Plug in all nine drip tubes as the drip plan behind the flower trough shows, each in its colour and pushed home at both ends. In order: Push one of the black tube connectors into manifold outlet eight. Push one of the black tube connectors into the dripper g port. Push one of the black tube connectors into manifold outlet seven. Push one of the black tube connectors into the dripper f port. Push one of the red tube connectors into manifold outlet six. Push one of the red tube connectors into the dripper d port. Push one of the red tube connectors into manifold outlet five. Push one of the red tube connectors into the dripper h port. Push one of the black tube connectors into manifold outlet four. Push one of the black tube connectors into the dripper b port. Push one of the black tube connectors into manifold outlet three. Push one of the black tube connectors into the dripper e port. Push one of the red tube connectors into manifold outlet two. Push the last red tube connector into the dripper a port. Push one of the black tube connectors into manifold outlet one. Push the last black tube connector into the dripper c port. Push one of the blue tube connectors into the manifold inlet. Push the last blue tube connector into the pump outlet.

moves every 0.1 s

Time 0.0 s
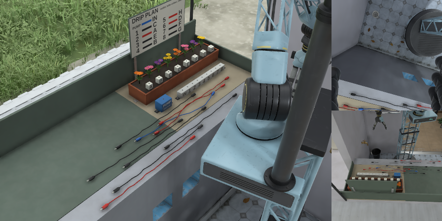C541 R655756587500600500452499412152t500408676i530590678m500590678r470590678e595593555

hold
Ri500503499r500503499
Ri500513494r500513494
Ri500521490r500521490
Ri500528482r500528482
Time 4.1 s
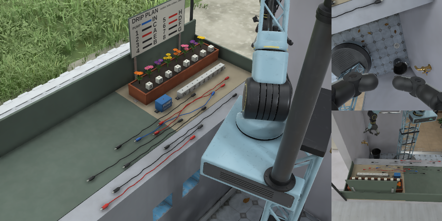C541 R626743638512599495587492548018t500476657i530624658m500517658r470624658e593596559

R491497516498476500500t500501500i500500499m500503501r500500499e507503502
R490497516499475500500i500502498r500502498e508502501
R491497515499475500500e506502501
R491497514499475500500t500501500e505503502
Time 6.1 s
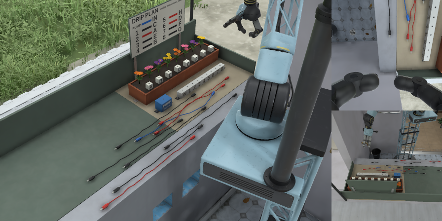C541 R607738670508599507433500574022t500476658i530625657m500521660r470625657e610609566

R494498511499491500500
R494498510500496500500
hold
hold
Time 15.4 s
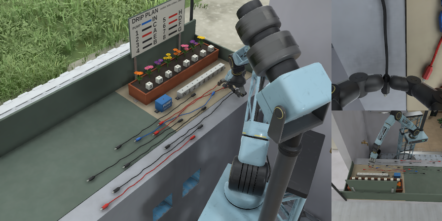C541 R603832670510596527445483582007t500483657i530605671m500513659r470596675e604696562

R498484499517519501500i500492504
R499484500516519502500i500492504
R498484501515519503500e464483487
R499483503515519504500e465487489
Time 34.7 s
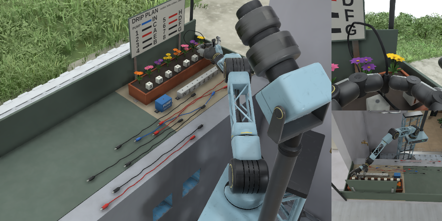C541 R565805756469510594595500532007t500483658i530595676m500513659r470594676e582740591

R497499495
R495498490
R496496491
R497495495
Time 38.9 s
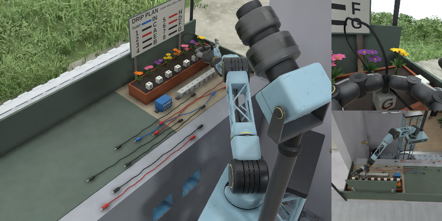C541 R563809753469510595595496532007t500483657i530595676m500513659r470594676e579739590

R500500500
R500502500t500517490
Rt500512493i500508496m500481489r500508497
R500501500t500501498i500519489m500496497r500516491
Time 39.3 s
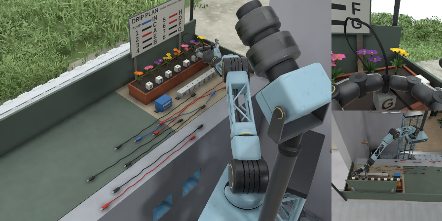C541 R563809753469510595595496532007t500483658i530598675m500513659r470598675e580739591

R500500500t500494501i500523486m500507501r500522487
Rt500493501i500520487m500509501r500518489
R500499500t500493501i500514490m500510501r500518486
R501498498t500496500i500508493m500506500r500517485
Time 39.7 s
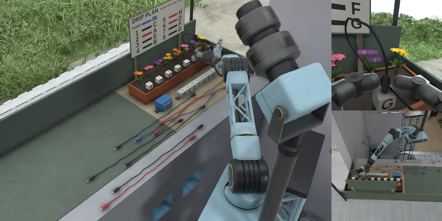C541 R563809753469510595595496532022t500476658i530622659m500522660r470621660e580739590

R504495489t500499500i500504496m500502500r500513488
R507491479m500499500r500512487
R511480468499500500500i500505496r500507493
R512472461496500500500i500505496r500497503e499448475
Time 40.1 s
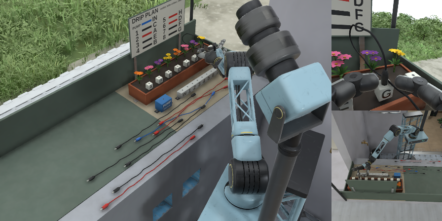C541 R566803743470511595595496531023t500476658i530622659m500522660r470630651e580729586

R507466458494501500500r500496504e482443469
R499465457492501500500i500501499r500494506e466445465
R487472453490501500500e464448461
R476482446490502500500
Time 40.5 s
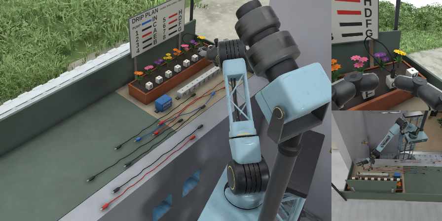C541 R564791723471521593596501530023t500476658i530623658m500522660r470625656e570706573

R467493443489503501500
R461499443488503501500i500502498
R459502444488502501500e481464460
R458503444488502501500e481468460
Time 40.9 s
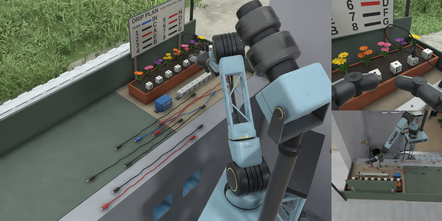C541 R548791700474535590597507525023t500476658i530623659m500522660r470625656e561689556

R457504445487502501500e483472461
R457505445487502501500e485475461
R457506445487503502500e485477462
R457507446487503502500e485480463
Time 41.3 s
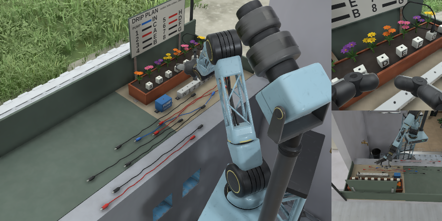C541 R531794677476549584597514519023t500476658i530623659m500522660r470625656e554678540

R457507447486504502500e485483464
R457507447486504503500e484485465
R458507449486504503500e485488468
R461508453487504502500e486490471
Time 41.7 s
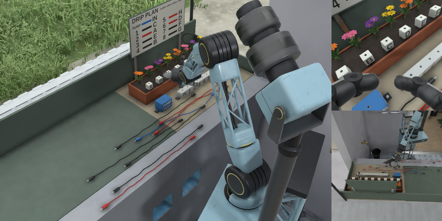C541 R513797655479563575597521510022t500476658i530623659m500522660r470625656e546672525

R465507458488504502500e487493475
R470506464490504502500e487495478
R474505469491504502500e486497480
R476505471492504502500e483499480
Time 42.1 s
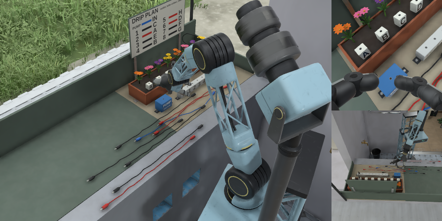C541 R501800641481572567597525501022t500476658i530623659m500522660r470625656e541670516

R476505472492504501500
R477505473492504501500
R477505474492504501500
R478504474492504502500
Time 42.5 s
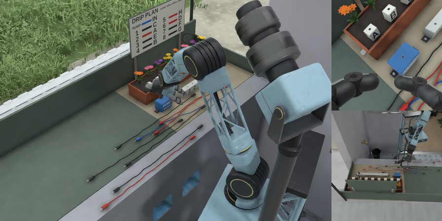C541 R492802629483578560596527492022t500476658i530623659m500522660r470625656e532670507

R476505471492504502500
R475506469491505501500e475505476
R472507467490506501500e473507475
R467508462489507502500e474507476
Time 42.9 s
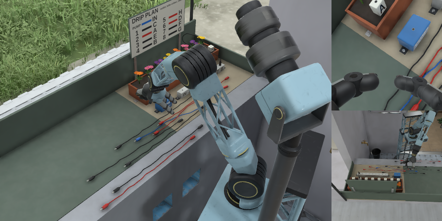C541 R480805615485585550594528481022t500476658i530623659m500522660r470625656e523672498

R465509457487509502500e475508476
R461511452485511502500e475510477
R457513450483511501500e475513481
R458514449483512501500e475514485
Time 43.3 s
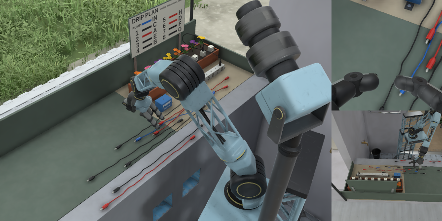C541 R464810595489594533589525460022t500476658i530623659m500522660r470625656e513676489

R458515450482512500500e476514490
R458517450481512500500
R458521451480513500500
R464527458481513500500
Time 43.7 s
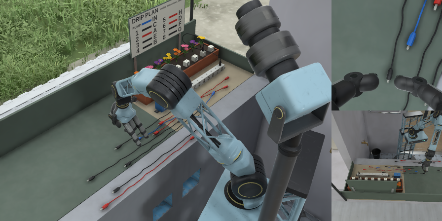C541 R446817574493599509579512439022t500476658i530623659m500522660r470625656e502683485

R473535469483511500500
R485536483486508500500
R494531495490505500500
R500521500495502501500
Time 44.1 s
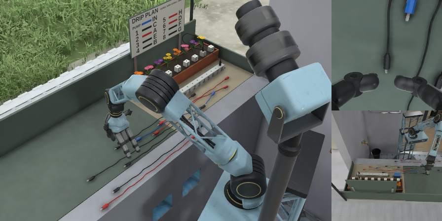C541 R440831567494600493571500430022t500476658i530623659m500522660r470625656e493692491

R501510501
hold
hold
hold
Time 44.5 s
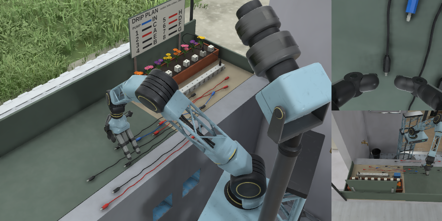C541 R441832567493599493572500430022t500476658i530623659m500522660r470625656e492693493

R506509507
R510517512499499500500
R508519510
R503515504
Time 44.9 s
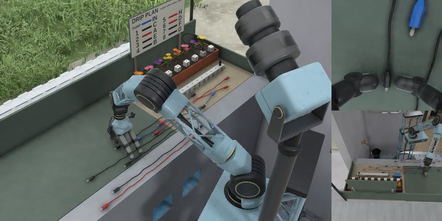C541 R443838571493599492572499431022t500476658i530623659m500522660r470625656e491695497

R500510499
R500508500
R501506500
R501505500i500503497
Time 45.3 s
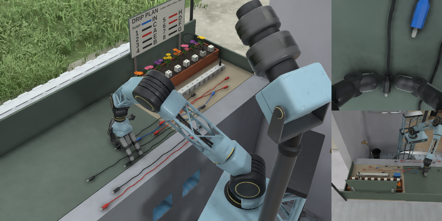C541 R443841570493599492572499431022t500476658i530623658m500522660r470625656e490697498

Ri500503497
Ri500503497
Ri500503496
Rt500503500i500501499m500496500
Rt500505500m500495500
Rm500495500
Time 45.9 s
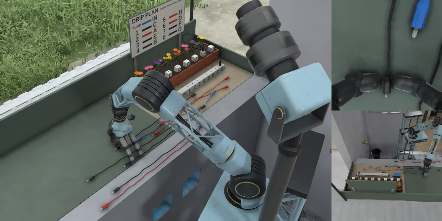C541 R443841570494599491572498431018t500478658i530624658m500519660r470625656e489698498

Rt500504500m500495500
Rt500503500m500495500
Rt500503500m500495500
Rt500502498i500500499m500494497r500498502
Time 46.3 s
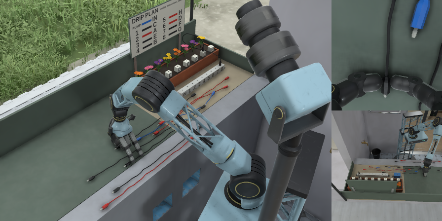C541 R443841570494599491572498431011t500481658i530624658m500515660r470625656e489698498

Rt500509495i500497502m500484491r500493506
Rt500515491i500494505m500475484
Rt500517490i500490508m500474482r500493506
Ri500489509m500474483r500492506
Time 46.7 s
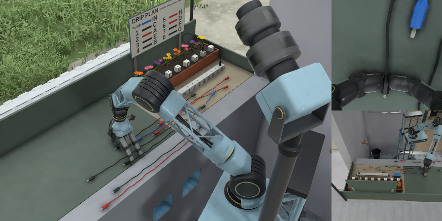C541 R444841570495599491572497431007t500483657i530621660m500513659r470620661e489698498

Ri500488509r500492506
Rt500516491i500489509r500492506
Ri500489508r500492506
hold
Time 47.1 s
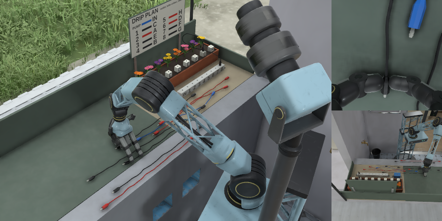C541 R444841570496599490572496431006t500483657i530618663m500513659r470616664e489698498

R498504501t500517490i500490508r500492505
hold
Rm500473482r500492505
hold
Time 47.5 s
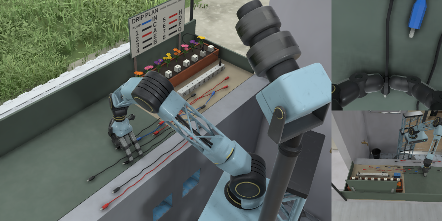C541 R444841570496599490572496431006t500483657i530618663m500513660r470614665e489698499

hold
hold
R498502501
R498492501
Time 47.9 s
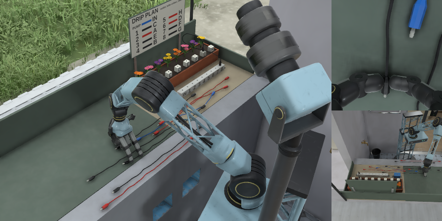C541 R444841570496599490572496431006t500483657i530617663m500513660r470613666e489698499

R499479501502498503500
R501462501500495502500r500492505
R505449502498492501500i500497502r500492505
R512441504497489500500r500492505
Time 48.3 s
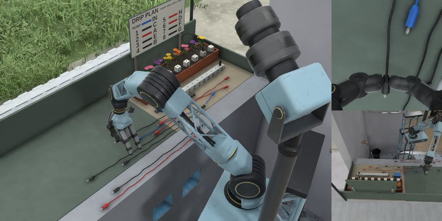C541 R444827571494599489577497436006t500483657i530608670m500513660r470604672e495691497

R521437505496488498500r500492504
R529437508496488497500
R535440509495488496500
R539442509495489495500r500497501
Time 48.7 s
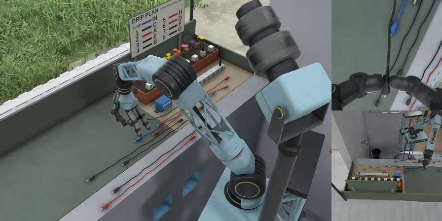C541 R455801573499599483586492450006t500483657i530607671m500513660r470597676e509680496

R541443510496489495500
R542445510497490495500
R543446510498490494500
R543445510499491494500
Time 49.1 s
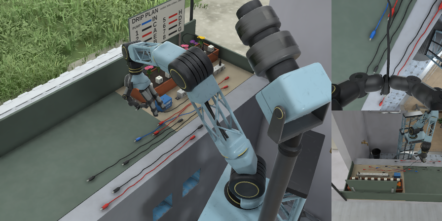C541 R473778577508598480592486464006t500484657i530607671m500513660r470595676e522672495

R543444509500491493500
R542444509500492493500
R540444509501493493500
R540443509502493494500
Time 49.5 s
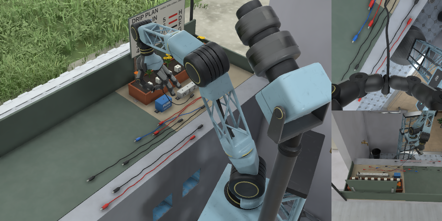C541 R488757580516597482594479474006t500484657i530607671m500513660r470594676e534666493

R539442508504493494500
R538441508505494494500
R537441508505495494500
R537442511506495495500
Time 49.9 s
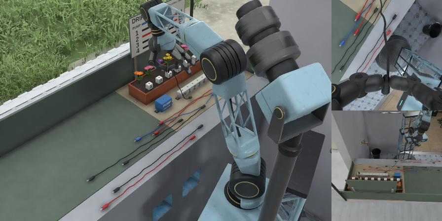C541 R507730584525596491595474482006t500484657i530607671m500513660r470594676e546661489

R538445515507495495500
R542454525509495495500
R544467536510496496500
R544486546510496497500
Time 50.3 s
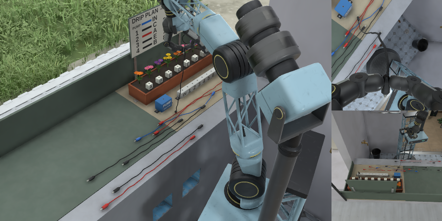C541 R524711594530595504595471485006t500484657i530607671m500513660r470594676e555659488

R541502552511496497500
R536517555512496497500
R533525556513496498500
R530530556515495499500
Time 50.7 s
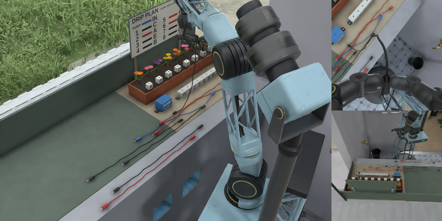C541 R540716616532593520595471486006t500484657i530607671m500513660r470594676e553660492

R528532556516495500500
R525534554516495501500
R523536554516495502500
R522538554517495502500
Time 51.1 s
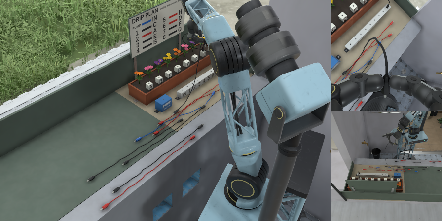C541 R551730639529587540596474488006t500484657i530607671m500513660r470594676e551662498

R521539554517495502500
R519540553518494503500
R518540552518494503500
R517537546516494503500
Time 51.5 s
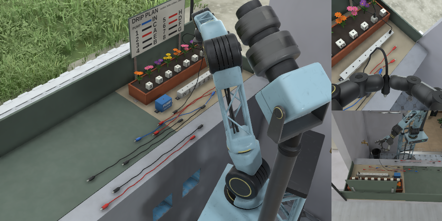C541 R559747662522577560597480490006t500484657i530607671m500513660r470594676e546665508

R513533541514495503500e495511528
R512530536513495503500e500511528
R511526531511496503500
R510523527510496503500
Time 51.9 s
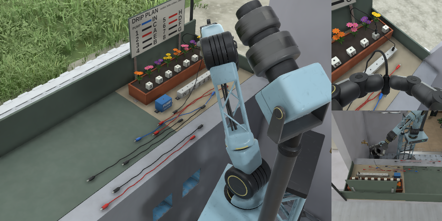C541 R565760678515566573599485493006t500484657i530607671m500513660r470594676e546670520

R509520525509496503500
R508521524508496502500
R508521524508497502500
R507520524508497503500
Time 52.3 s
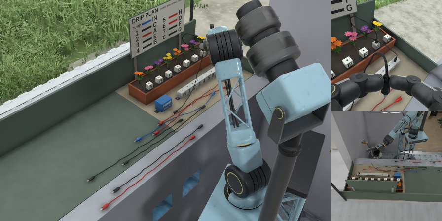C541 R568768688510558581599488496006t500484657i530607671m500513660r470594676e553673530

R508520523508496503500
R509520524508496502500e521512528
R509525530509495503500e515520535
R509535540512493504500e518531548
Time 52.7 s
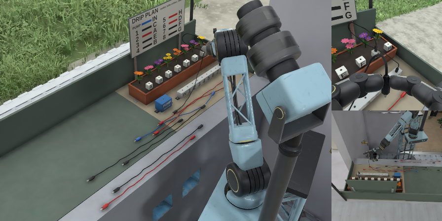C541 R571776699504548587600491500006t500484657i530607671m500513660r470594676e561679542

R514542546514493505500e523540556
R516542546514493505500e525544555
R513539542513493505500e525547551
R512539537512493505500e523550548
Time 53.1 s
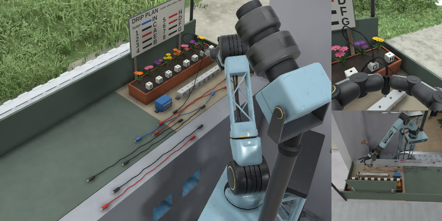C541 R577792718493532595600496509006t500484657i530607671m500513660r470594676e570696564

R511542535512493504500
R510543531512493504500
R508547523511493504500
R506548514510494503500
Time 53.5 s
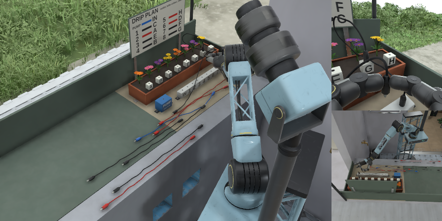C541 R581809731482517597598499518006t500484657i530607671m500513660r470594676e579718581

R502540506
R500528501503499501500
R499512499
hold
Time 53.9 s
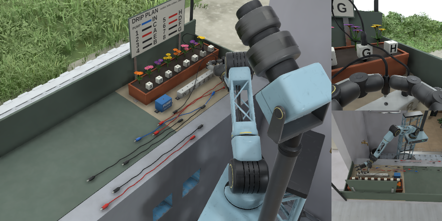C541 R581821733479511597598500521006t500484657i530607671m500513660r470594676e581730587

hold
R500500499
hold
R501501499
